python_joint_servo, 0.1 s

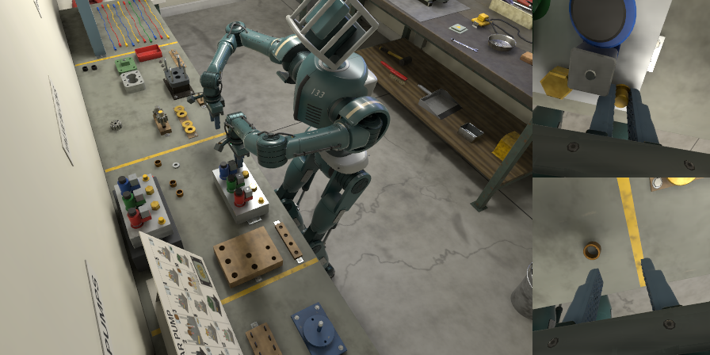R joints 77 73 -87 123 -99 85 -129, 364 -304 103, 0 -1 -100, -1 -100 1, 45. L joints 95 -1 -111 95 93 -69 96, 358 -75 71, 1 0 -100, 2 -100 0, 15. Torso joints 443. Base. Camera 726 898 1160, -30 -59 -75, -90 44 1
right.servo_j([1.341, 1.272, -1.515, 2.144, -1.720, 1.476, -2.252])
right.gripper.move(0.045)
left.servo_j([1.652, -0.015, -1.931, 1.663, 1.616, -1.210, 1.673])
left.gripper.move(0.015)
torso.move(0.443)
base.move(0.000, 0.000, 0.000)

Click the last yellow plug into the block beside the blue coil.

right.servo_j([1.338, 1.271, -1.517, 2.141, -1.724, 1.472, -2.253])
left.servo_j([1.668, -0.019, -1.939, 1.662, 1.634, -1.200, 1.669])
left.gripper.move(0.048)
torso.move(0.444)
